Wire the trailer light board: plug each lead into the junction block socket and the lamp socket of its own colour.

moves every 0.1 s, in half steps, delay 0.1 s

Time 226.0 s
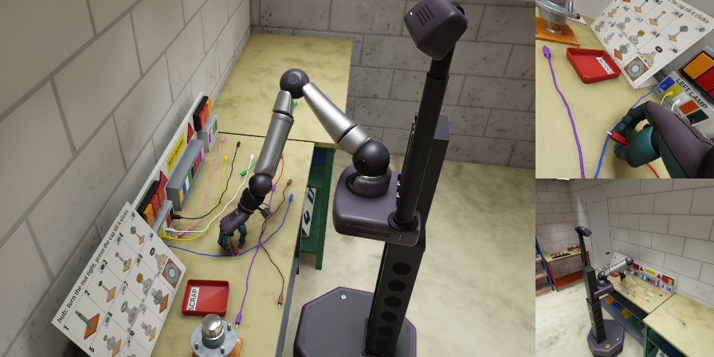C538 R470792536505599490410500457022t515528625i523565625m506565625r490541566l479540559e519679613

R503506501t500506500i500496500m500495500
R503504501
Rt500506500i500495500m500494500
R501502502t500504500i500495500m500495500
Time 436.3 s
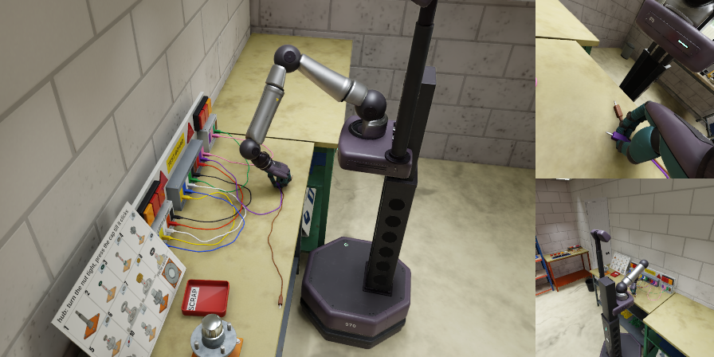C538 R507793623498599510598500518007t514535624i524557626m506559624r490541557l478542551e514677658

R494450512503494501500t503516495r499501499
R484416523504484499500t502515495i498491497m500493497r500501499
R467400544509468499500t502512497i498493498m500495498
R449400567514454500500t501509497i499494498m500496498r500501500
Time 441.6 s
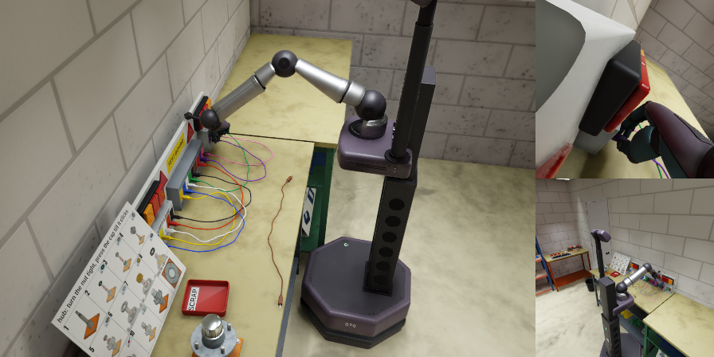C538 R440781684492598516526486596006t513536624i524556626m507558625r490541560l479540555e513686666

R481494504m498477487r499501497l500501498
R478494503
hold
Rt510544474m499478488r500501499l500501499
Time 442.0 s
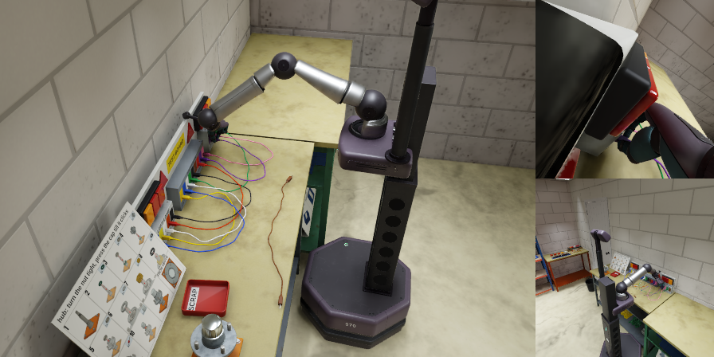C538 R439781685493598516526486595006t511536624i524555626m506559625r490541557l478541552e511689666

hold
hold
hold
R492496503
R496498501t508534483i496482492m500483491r500501500
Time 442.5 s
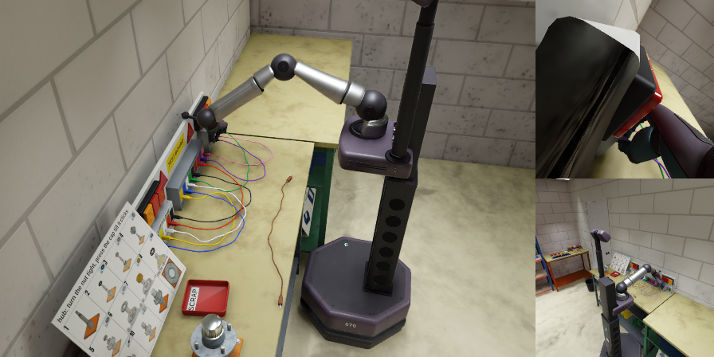C538 R438781685493598516527486595006t510536624i524555626m505559625r490542556l478542552e511689665

R500498500t503513496i499494498m500494498
R503498501t500499500i499501500m499501500r500499500
Rt499497500i498503500m499503500r500499500
Rt500496500i500505500m499505500
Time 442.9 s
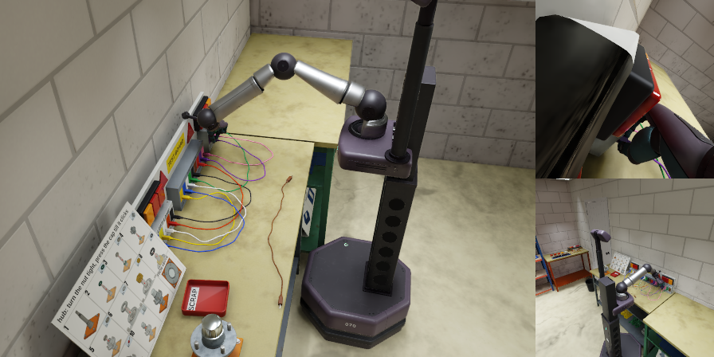C538 R438781685492598517526486595010t510534624i525557626m506560626r490542556l478542552e512688666

Rt503496500i500506500m500505500r500500503l500499501
R506500501t504498500i499504500m500501500r500499504l501497503
R509502499500498500500t504500500m501498500r500499507l501498505
R515504497501494502500
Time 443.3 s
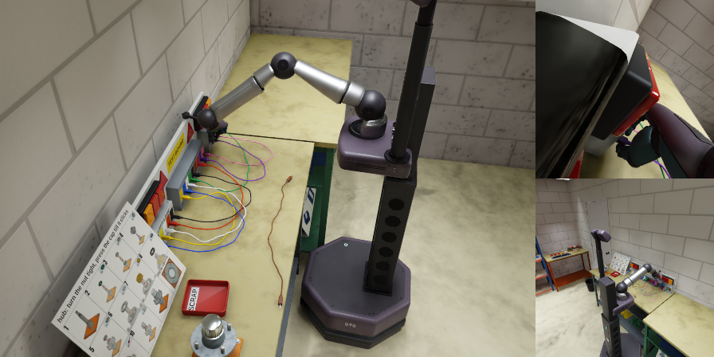C538 R438781685491598517526486596018t513530624i524563626m506564625r490541560l478539554e512688666

R521506495501490502500i500499500r500500504l500500502
R525506495501488504500t501505500i500494500m500495500r500500503l500500503
R519504496m500495500
Rt500504500i500493499m500495499
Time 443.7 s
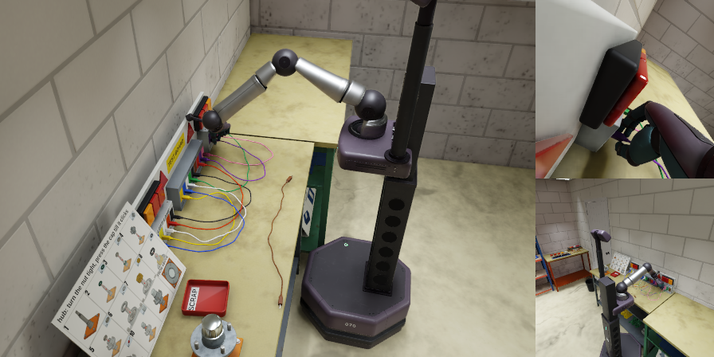C538 R441782684489598517521486597011t515533624i524560626m506559626r490540565l478539558e513685667

R504500499t500499500i500498499m500495500
Rm500495500
R499498498t500502499i499497499m500500499
R494496499t502520493i498489496m499494495r500500498l500500499
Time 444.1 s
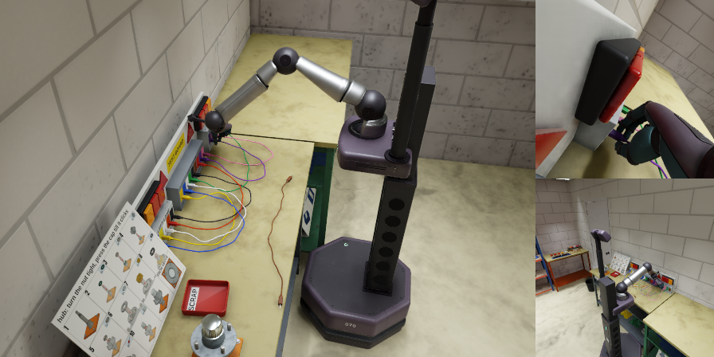C538 R442782684488598516520486597009t515532624i524558626m506555626r490540566l478539559e514684667

R489496498t504535484i496481492m499485491r500500497l501500497
R484494499t506544475i494475488m498480488
R480494499t507542475r500500497l501501497
R477494499t507542475r500500497
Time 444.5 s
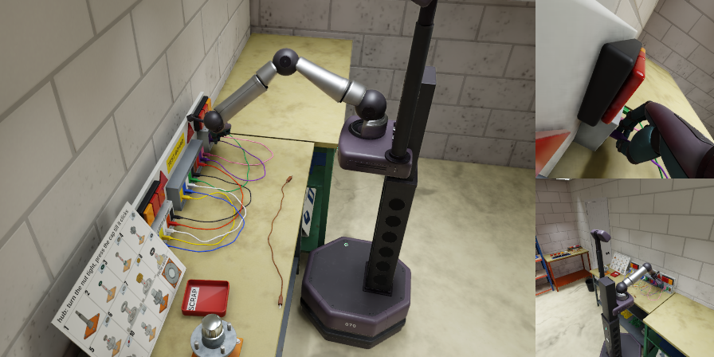C538 R441782684489598517521486597005t514537624i525557626m508555624r490540563l479539556e513685667

R473492497t507542475i493475488m497479488r500500497l500500498
R471492496r500500497l500500498
hold
Rt510542475i493474488m499478487r500501497l500501498
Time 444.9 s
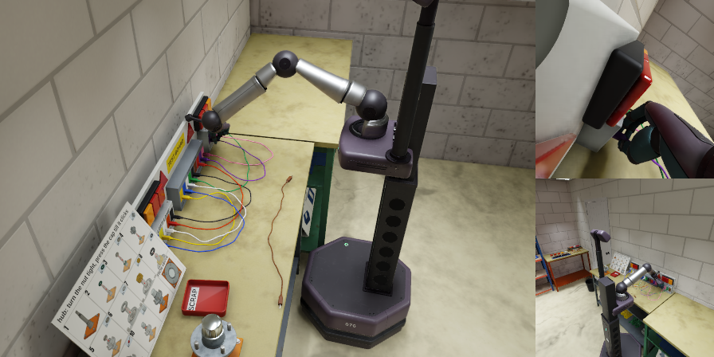C538 R440782684490598517521486597004t511537623i525557626m505556625r490540559l479540554e512687666

R476492497
hold
Rt511543475r499501499l500501499
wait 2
R485494496i493473487m499477486r500501499
R493496497
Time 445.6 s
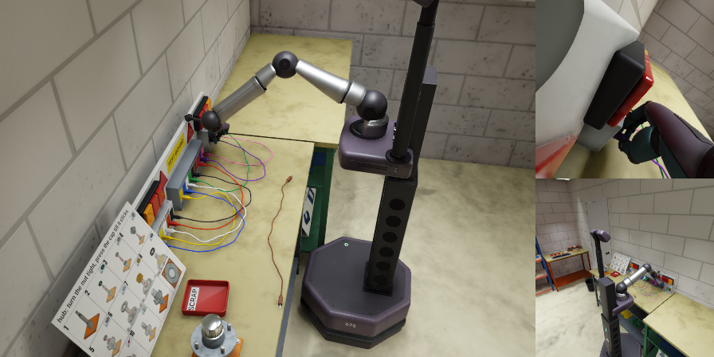C538 R440782684491598517522486597004t510538623i525558626m505556625r490542557l478542551e512687666

R502498499
R507498500499496503500t510542476i494474488
Rt508532484i495480491m499484491r500500502l500500501
R503498501t504510496i498496497m500498497r500499503l501498505
